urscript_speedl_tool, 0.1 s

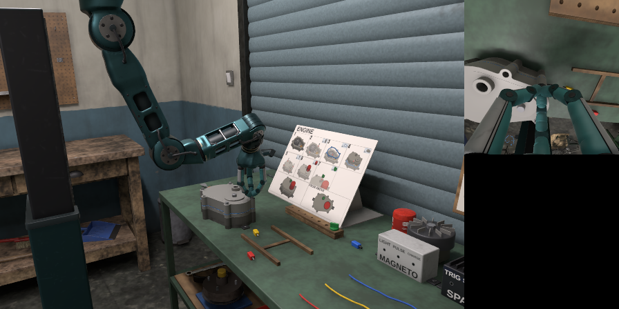R 46 416 1169, 0 100 -1, 8 -1 -100, 0, tips 0 -9 152, 5 3 150, -8 5 152. Base. Camera 520, -1 24 97, 100 5 0

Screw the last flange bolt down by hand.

speedl(in_tool([0.002, 0.003, 0.003, 0.02, -0.01, 2.21]), a=5)
rq_move(222)
set_thumb([0.000, 0.064, -0.047])
set_index([-0.071, -0.040, -0.071])
set_middle([0.071, -0.041, -0.071])
set_base([0.000, 0.000, 0.00])
